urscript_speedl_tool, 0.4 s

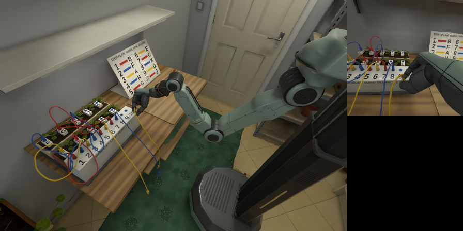R -136 609 606, -35 87 -34, -68 1 74, 0, tips 20 43 149, 21 70 150, 8 54 76, -14 52 67. Base. Camera 1613, 6 72 69, 100 -9 0

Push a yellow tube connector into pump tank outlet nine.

speedl(in_tool([0.001, 0.006, 0.006, 0.00, 0.00, 0.00]), a=5)
rq_move(255)
set_thumb([-0.003, -0.018, 0.005])
set_index([-0.003, 0.015, 0.006])
set_middle([0.000, 0.000, 0.000])
set_ring([0.000, 0.000, 0.000])
set_base([0.000, 0.000, 0.000])
